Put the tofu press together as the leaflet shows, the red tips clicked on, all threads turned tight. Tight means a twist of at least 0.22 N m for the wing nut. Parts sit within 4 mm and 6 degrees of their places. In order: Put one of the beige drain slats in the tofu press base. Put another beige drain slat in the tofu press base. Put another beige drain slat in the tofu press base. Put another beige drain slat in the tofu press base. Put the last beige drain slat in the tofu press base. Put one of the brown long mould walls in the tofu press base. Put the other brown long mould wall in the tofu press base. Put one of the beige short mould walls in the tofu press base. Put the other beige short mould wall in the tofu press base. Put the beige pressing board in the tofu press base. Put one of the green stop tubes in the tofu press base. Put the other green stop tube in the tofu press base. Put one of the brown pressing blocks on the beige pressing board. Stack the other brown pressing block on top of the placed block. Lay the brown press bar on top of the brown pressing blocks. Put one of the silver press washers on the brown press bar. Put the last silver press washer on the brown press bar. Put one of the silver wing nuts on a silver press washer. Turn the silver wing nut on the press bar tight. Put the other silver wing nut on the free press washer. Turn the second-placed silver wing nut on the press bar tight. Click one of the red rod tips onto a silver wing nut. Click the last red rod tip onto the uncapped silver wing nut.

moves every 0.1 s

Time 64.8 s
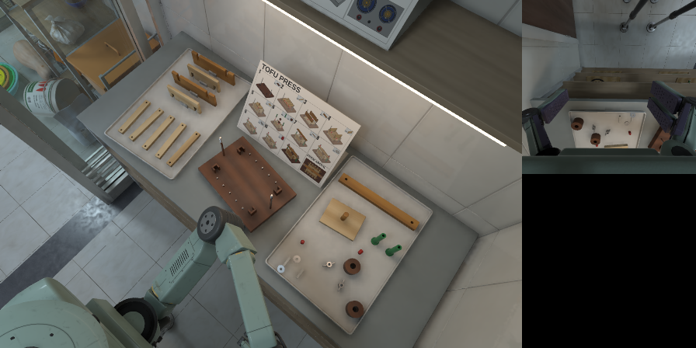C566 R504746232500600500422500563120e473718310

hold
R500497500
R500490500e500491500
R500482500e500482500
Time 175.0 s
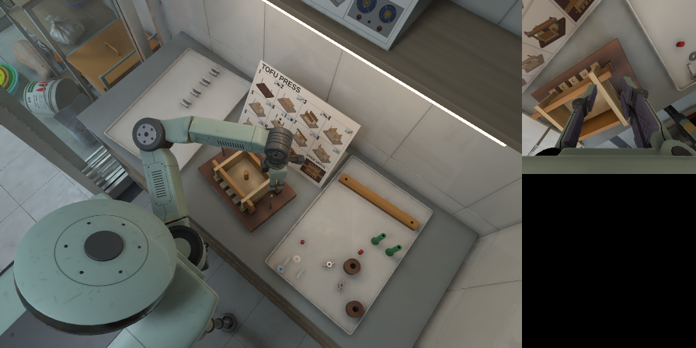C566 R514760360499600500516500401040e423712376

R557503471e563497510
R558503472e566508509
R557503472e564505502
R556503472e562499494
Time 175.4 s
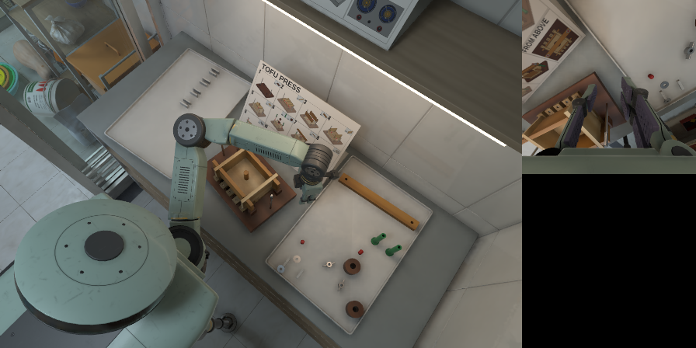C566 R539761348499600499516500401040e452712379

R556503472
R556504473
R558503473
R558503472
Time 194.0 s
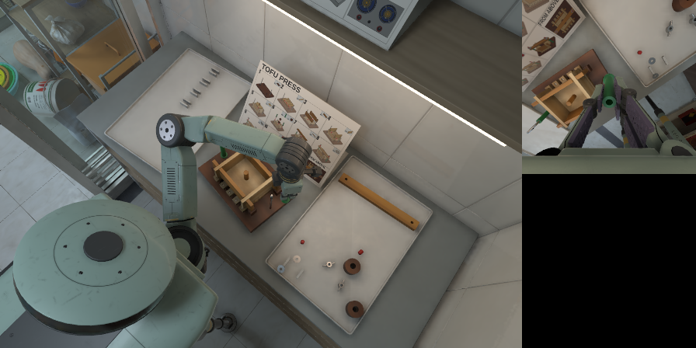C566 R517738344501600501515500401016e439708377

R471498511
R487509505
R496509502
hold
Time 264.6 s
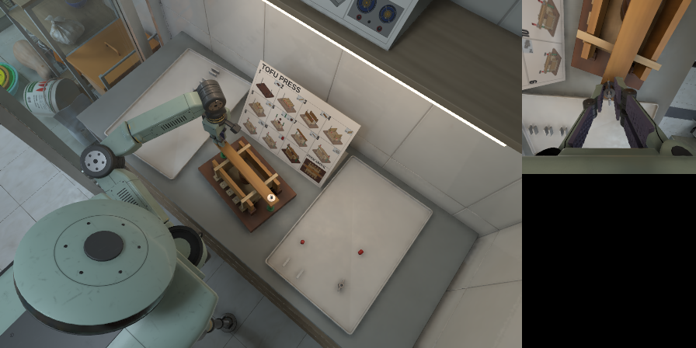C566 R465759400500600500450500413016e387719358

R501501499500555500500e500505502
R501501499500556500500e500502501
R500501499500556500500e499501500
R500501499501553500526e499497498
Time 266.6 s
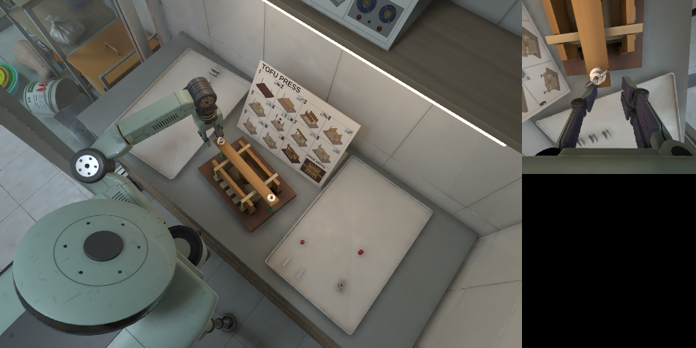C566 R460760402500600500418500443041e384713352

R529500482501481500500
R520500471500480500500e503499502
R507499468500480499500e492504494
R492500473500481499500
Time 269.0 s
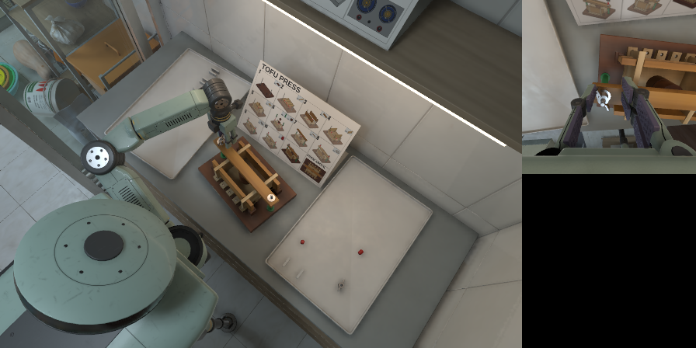C566 R471759401500600500573499432042e390712358

R527500491501482500500e516500513
R518500480500481500500e505504506
R502500475500481500500
R488500477500480499500
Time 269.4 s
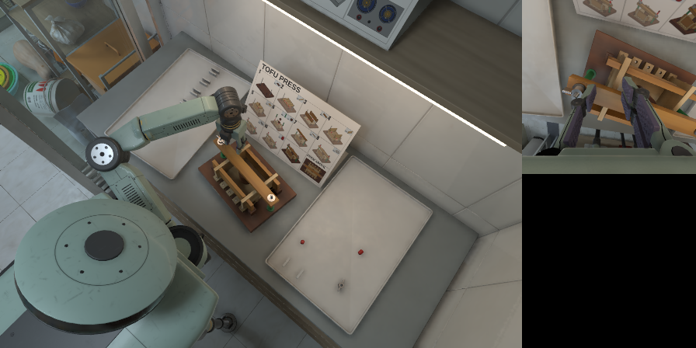C566 R476760394500600501588500452042e394711360

R478499489500480499500
R475500502499482500500e483505487
R483500505499489500500e490508495
Re497504499
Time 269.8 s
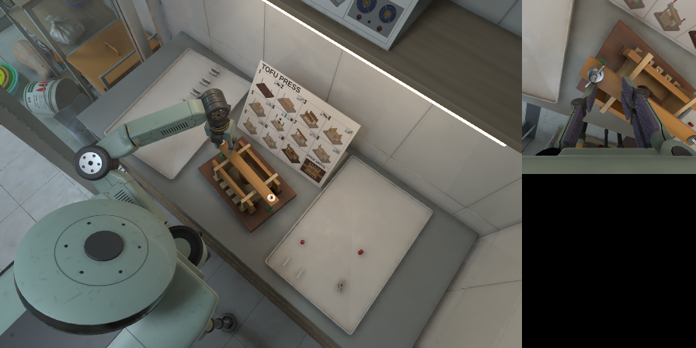C566 R468759392501600500597499475041e387712354

R499500500500499501500
hold
R500500501
R499500503
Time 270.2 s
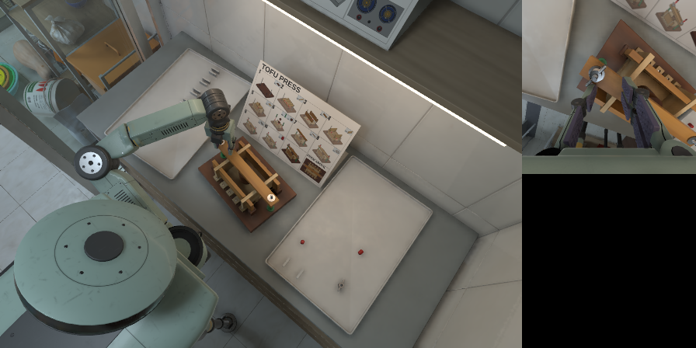C566 R468759392500600500597500476042e387711354

R494501514
R492501526
R503502530
R513502525
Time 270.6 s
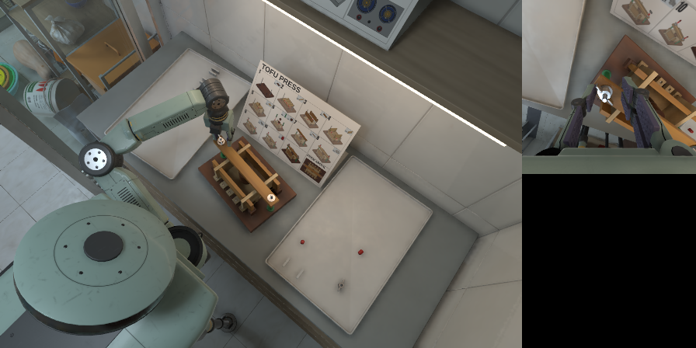C566 R467760402500600500597500476042e389713357

R503502507
R487501489
R485500487
hold
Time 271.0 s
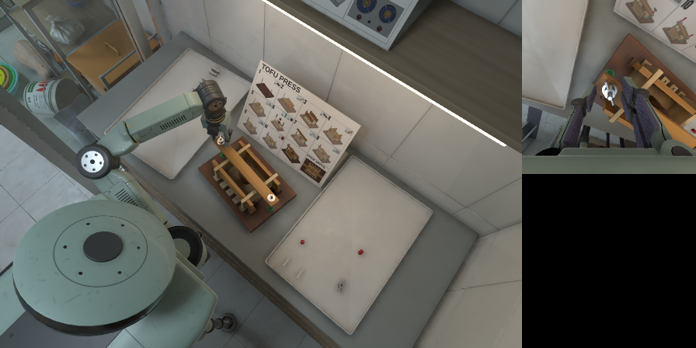C566 R464760400500600501597500476042e387713355

hold
R500500500500500500467
hold
hold
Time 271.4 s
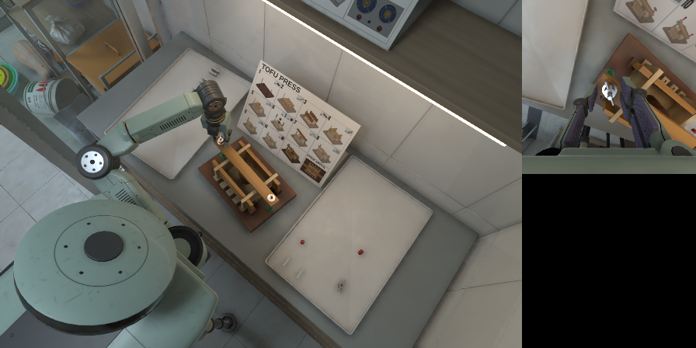C566 R464760400500600501597500476034e387713355

hold
hold
hold
hold
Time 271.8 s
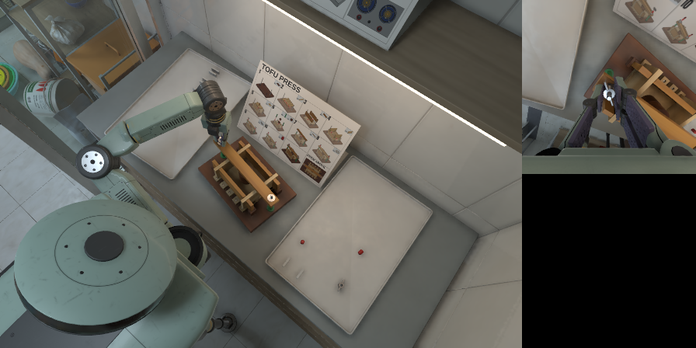C566 R465760400500600501597500476016e387713355

hold
R500500500500504500500
R500500500500523500500
R500500500500544500500
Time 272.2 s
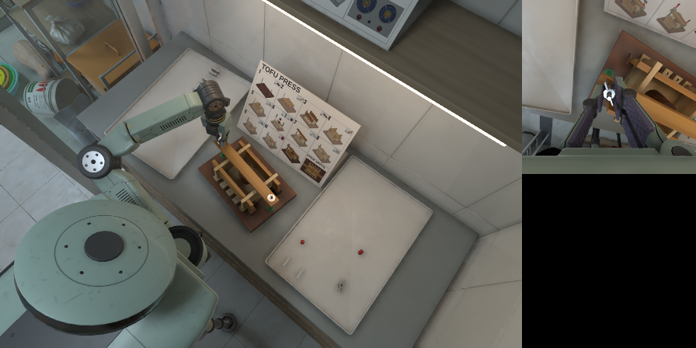C566 R465760400501600500589500454016e387715356

R500500500500554500500
R500500500500556500500e500512506
R500500500501556500500e500504502
R499500500501554500500e500498499
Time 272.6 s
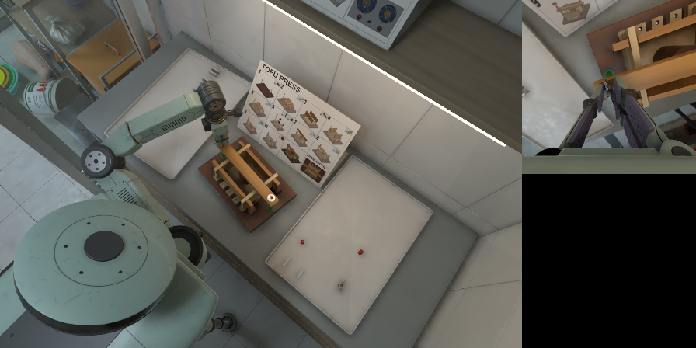C566 R465760400501600500525500403016e387720359

R499500501501549501500e500497499
R499500501501539501500
R499500501501530501500
R499500501501522500500e500497498
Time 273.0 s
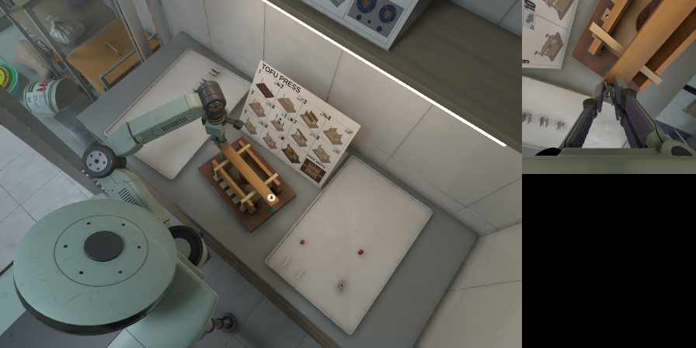C566 R465761399501600500475500403016e387721359

R499500502500519500500e500489495
R499500502501518500500
R499500502501518500500
R499500502501519501500
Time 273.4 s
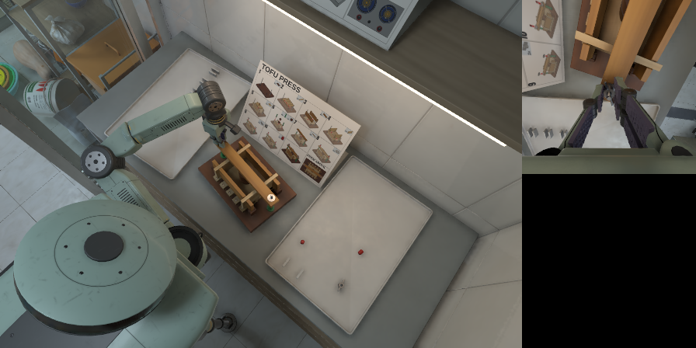C566 R465761399501600500446500416016e387720358

R499500502501518501500
R499500502501518500500e500495498
R499500502501518500500e500488495
R499500502501518500500
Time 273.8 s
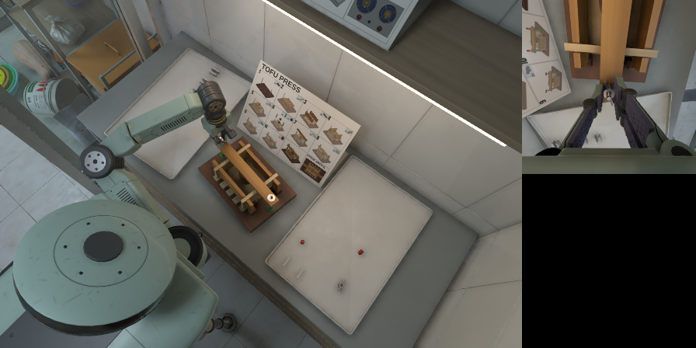C566 R465761399501600500428500431016e387719358

R499500502501519500500
R500500502501518500500
R500500502501513500500
R500500502501510500500
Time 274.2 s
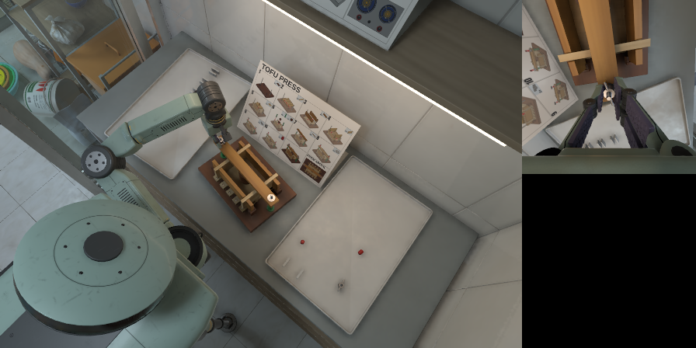C566 R465761399501600500413501451016e387721359

R500500502501508500500
R500500500500499500500
hold
hold
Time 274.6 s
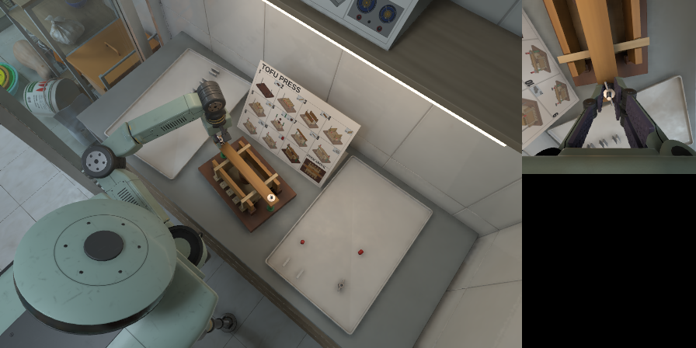C566 R465761399501600500412500452016e387721359

R500500500500499500500
hold
R500500500500499500512
hold
hold
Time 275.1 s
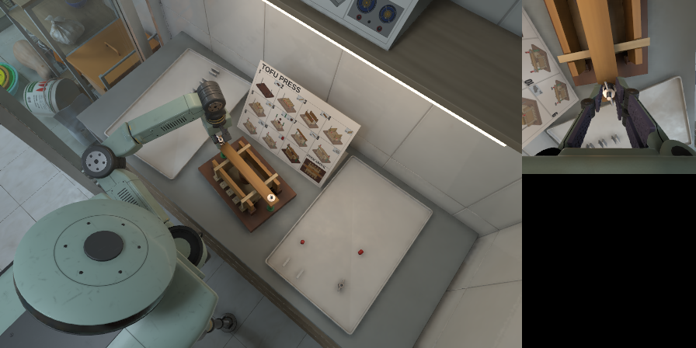C566 R465761399501600500413500452025e387721359

hold
R500499500
R500490500
R501481498500501500508
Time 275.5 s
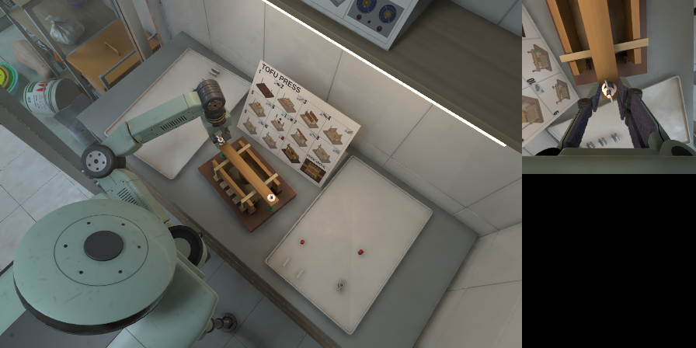C566 R465758399501600500413501452028e387720359

R507478486500504500500
R514481471500508500500
R521491457500512500500
R525502449500514500500
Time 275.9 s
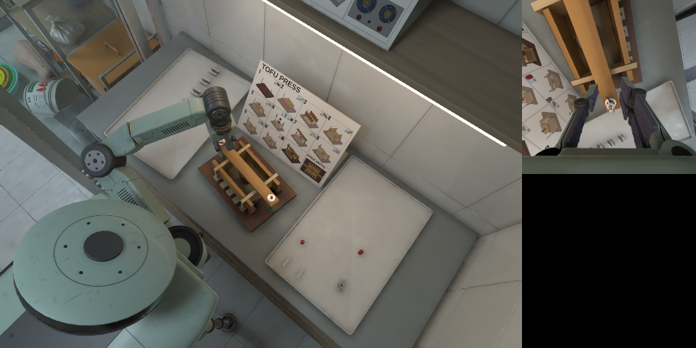C566 R472752385501600500407501464036e388717359

R527508445500515500500
R528509445499514500500e514493508
R529508446499514500500
R531508446499515500500
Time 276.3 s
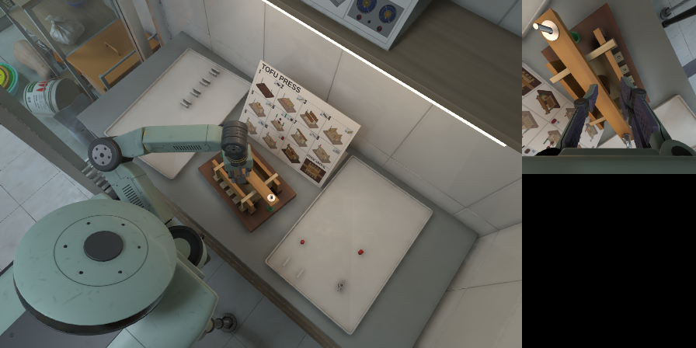C566 R484755361500600501401500485036e394714362

R532509447499515500500
R533509447499515500500
R535508448499514500500e551495524
R536508449499514499500e562501525
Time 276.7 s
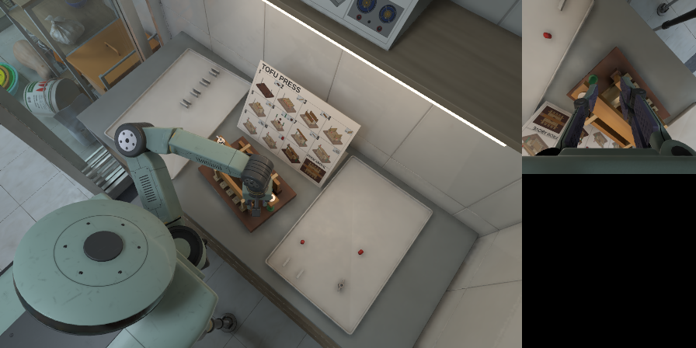C566 R499759339499600501400499507036e413709371

R537509450499514499500e570507524
R539509451499514499500e576505517
R542509453499513500500e582508511
R544508454499512500500e581504501
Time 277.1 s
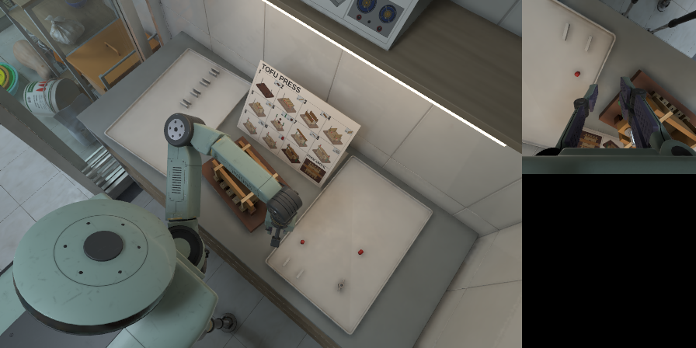C566 R516763318499600500404499527036e446711378

R546508457499512499500e578509494
R548508459499512499500e576513488
R550509462499511499500
R553509464500510499500
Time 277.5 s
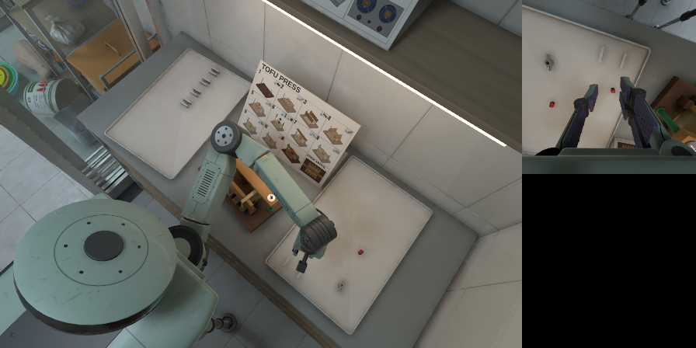C566 R534766303499600500409499541036e479714373

R552508466500510499500
R552509466500510499500
R551514467500510498500
R549520468500509498500
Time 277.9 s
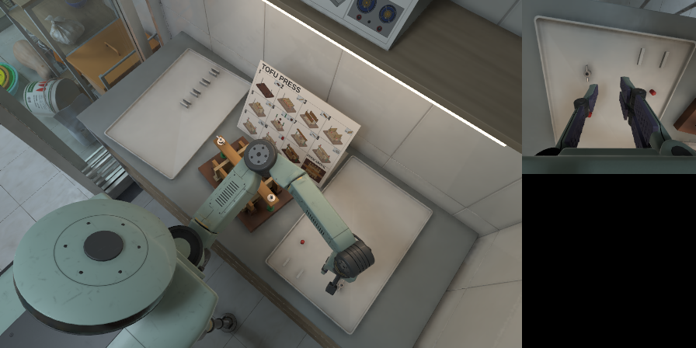C566 R559771287499600500417499556036e502716359

R537530477499507499500
R524537486499505499500
R512534493
R505524498
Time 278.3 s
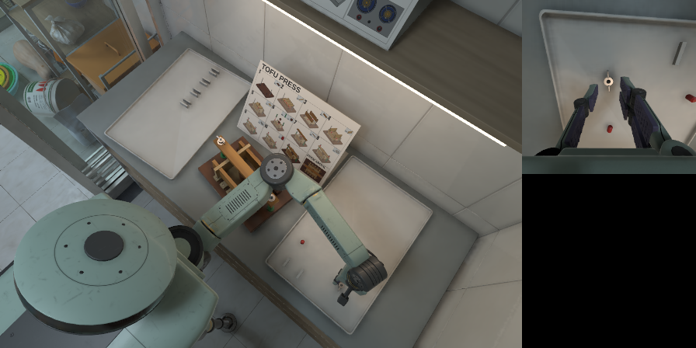C566 R568785281499600500420499560036e512723352

R501512500
R500504500500500499500
hold
hold
hold
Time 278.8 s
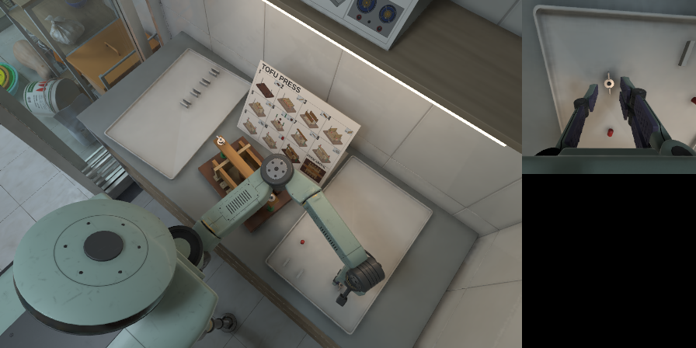C566 R568787281500600500420500560036e513725352

R499507499500496500500
R498514498500493500500
R499517498500495500500
R500515499
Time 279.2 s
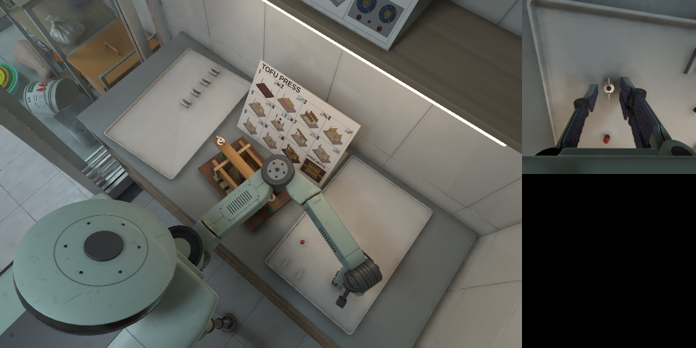C566 R568792280500600500416500555036e513726352

R500509500500499500500
R499503500
hold
R500500500500500500473
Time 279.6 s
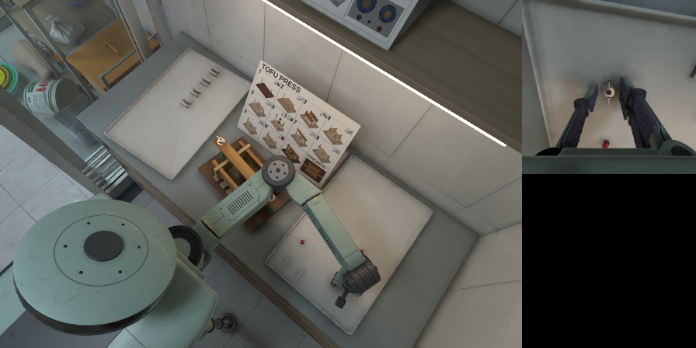C566 R567794280500600500416500554036e513728352

hold
hold
hold
hold
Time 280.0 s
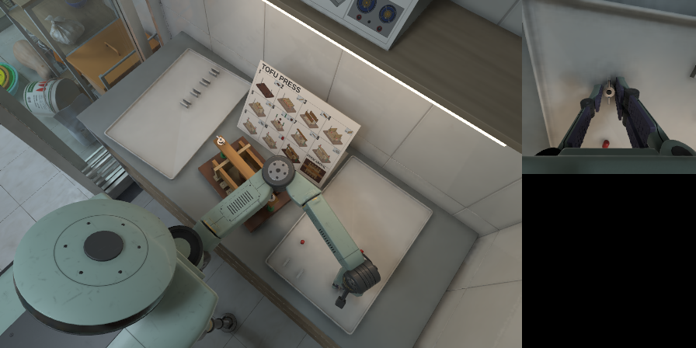C566 R568794280500600500416500554018e513728352

hold
hold
hold
hold
hold
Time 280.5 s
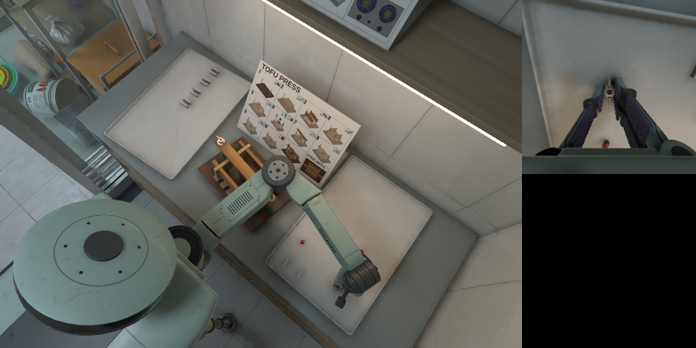C566 R567794280500600500416500554016e513728352

R500490503
R499480507500499500500
R488474519500497500500
R475473531500495500500
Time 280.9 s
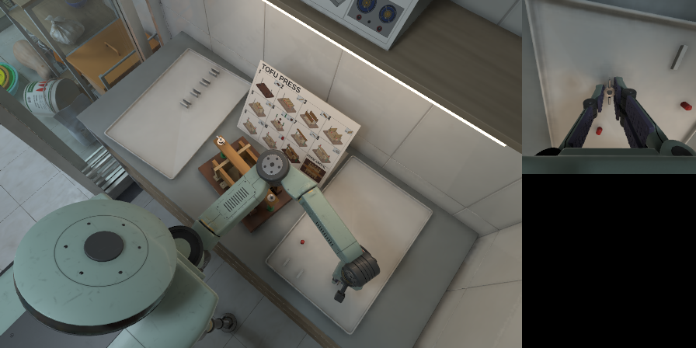C566 R564786286500600500414500552016e509724355

R466473539500494500500
R461473543500494501500
R461473544500494502500
R461473545501494502500
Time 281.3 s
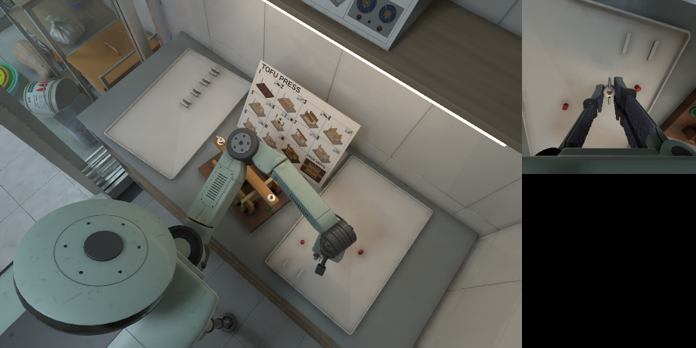C566 R547774304500600500410500544016e489718369

R460473545501494501500
R460474544500494501500
R460473545500494501500
R461473545500494501500
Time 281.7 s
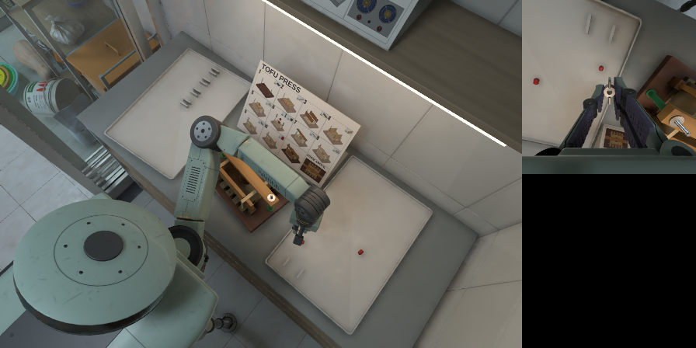C566 R530762324501600500407501536016e463716378

R460473545500494501500
R460473545500494502500
R463475542501494501500e449500499
R468480537501495501500e450489492
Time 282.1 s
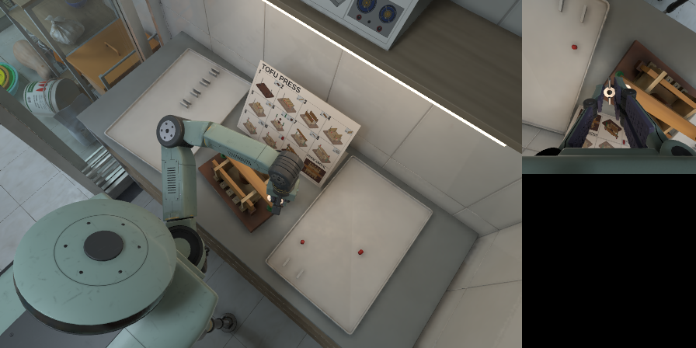C566 R514751342501600500404501527016e439717380

R478494524500497501500e464491492
R489507513500498501500
R497510505
hold
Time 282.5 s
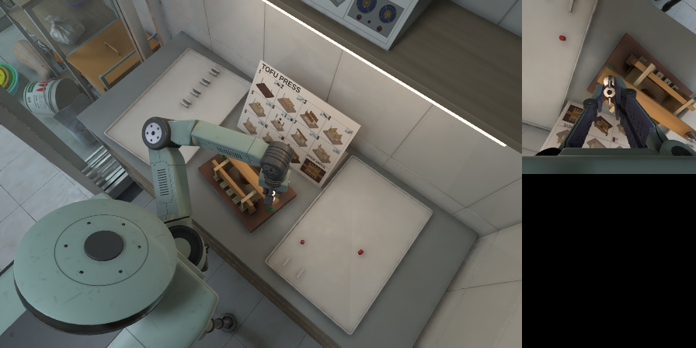C566 R509752347499600500403499525016e429716379

hold
hold
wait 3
R500501500
R499503499
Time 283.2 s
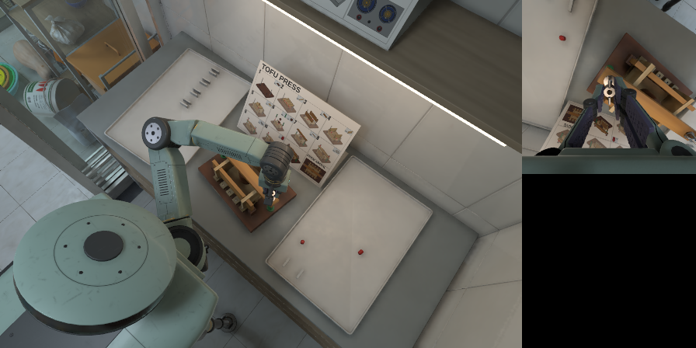C566 R509752347499600500403499525016e429716379

R499504499500499500500
R500505500
R500505500
R500505500
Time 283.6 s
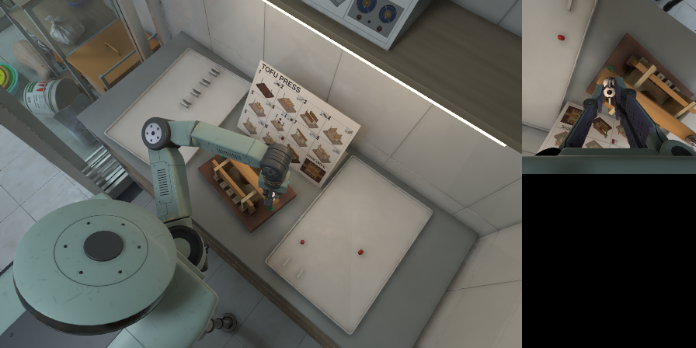C566 R509754347499600500403499524016e428717379

R500505500
R500505500
R500505500
R500505500
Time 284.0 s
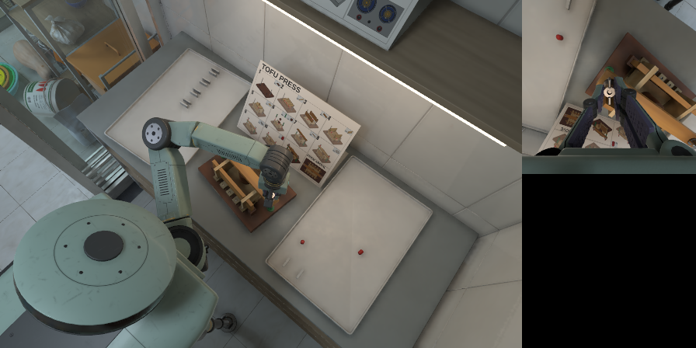C566 R509757347499600500403499524016e428718379

R500505500
R500505500
R500505500
R500505500
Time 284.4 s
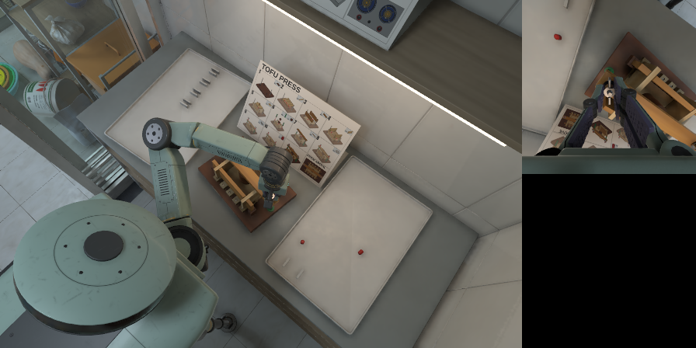C566 R509759347499600500403499524016e428719380

R500503500
R500500500
hold
hold
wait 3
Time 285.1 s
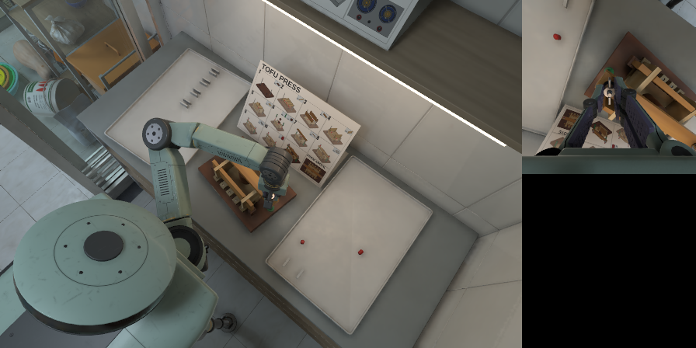C566 R509759347499600500403499524016e428719380

R500500500500523500500e499498499
R500500500500547500500e498497499
R499500500500556500500e499499499
R499501500500555500500e499500500
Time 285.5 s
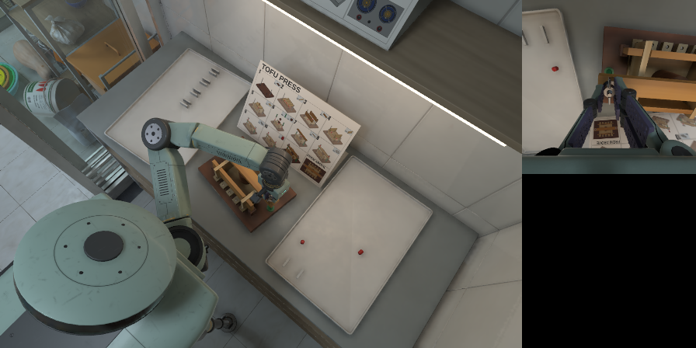C566 R509759346500600500437500578016e427718379

R499500500500556500500e499501500
R499501501500552500526e501504501
R499500501500533501500
R499500501500512500500
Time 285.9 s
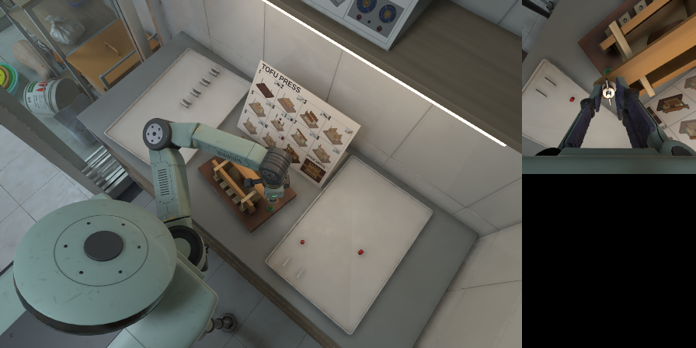C566 R509759347499600500493500600025e428720380

hold
hold
hold
R498500501500498500500
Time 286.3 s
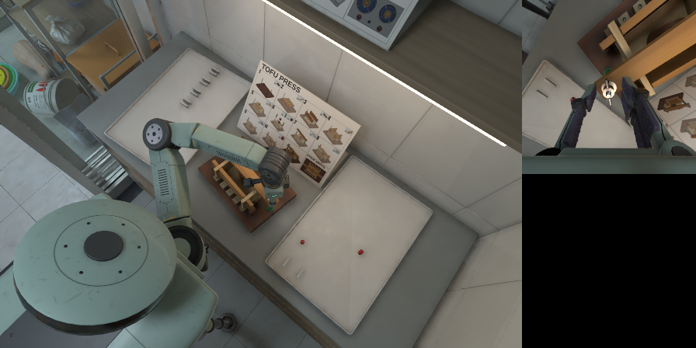C566 R508759347500600500493500600042e428720380

R487500506500491500500
R477500513500484500500
R478500521500481500500
R489500525500481500500e479497492
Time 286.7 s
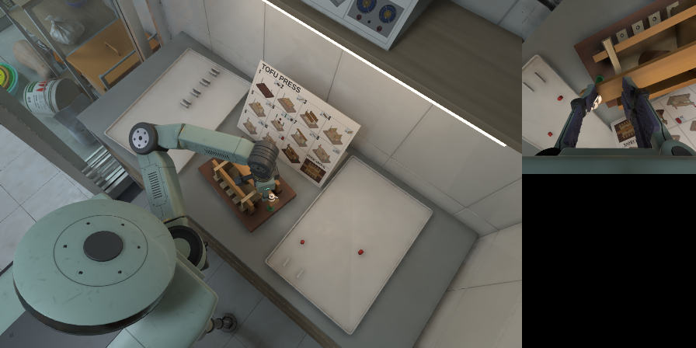C566 R501759353500600500471500596042e418721378

R505500524500480501500e496491496
R518500518500480501500e512487500
R525500504501480500500e521483501
R523500489501481500500e522480499
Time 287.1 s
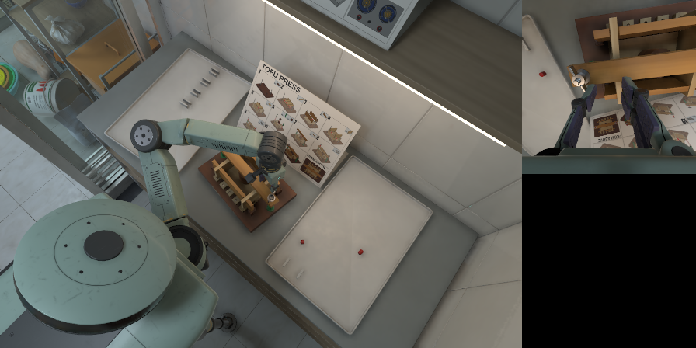C566 R508760358499600500444500583041e421716377

R513500476501481500500
R501500469500480500500
R486500469500481499500e491491493
R475499475500480499500e481505497
